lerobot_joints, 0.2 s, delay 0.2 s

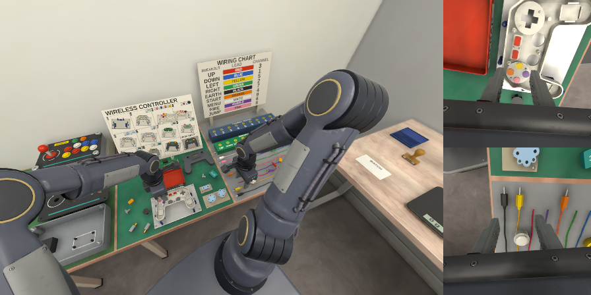R joints 43 11 16 132 -39 34 -79, 284 -345 882, 1 0 -100, 99 -13 1, 51. L joints -25 53 10 93 -34 50 -41, 437 -42 873, 1 0 -100, -99 16 -1, 37. Torso joints 516. Base. Camera 36 -49 1528, 53 -40 -75, -60 -80 0
{"right_j1.pos": 43.2, "right_j2.pos": 10.9, "right_j3.pos": 15.7, "right_j4.pos": 131.9, "right_j5.pos": -38.7, "right_j6.pos": 33.6, "right_j7.pos": -78.8, "right_grip.pos": 47, "left_j1.pos": -25.3, "left_j2.pos": 53.3, "left_j3.pos": 10.1, "left_j4.pos": 93.4, "left_j5.pos": -33.6, "left_j6.pos": 49.7, "left_j7.pos": -41.5, "left_grip.pos": 34, "t1.pos": 516.5, "forward.pos": 0.0, "left.pos": 0.0, "turn_left.pos": 0.0}

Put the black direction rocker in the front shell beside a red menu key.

{"right_j1.pos": 43.3, "right_j2.pos": 10.9, "right_j3.pos": 15.7, "right_j4.pos": 131.9, "right_j5.pos": -38.7, "right_j6.pos": 33.6, "right_j7.pos": -78.9, "right_grip.pos": 47, "left_j1.pos": -18.1, "left_j2.pos": 48.9, "left_j3.pos": 5.4, "left_j4.pos": 101.0, "left_j5.pos": -34.1, "left_j6.pos": 43.5, "left_j7.pos": -39.1, "left_grip.pos": 34, "t1.pos": 516.4, "forward.pos": 0.0, "left.pos": 0.0, "turn_left.pos": 0.0}
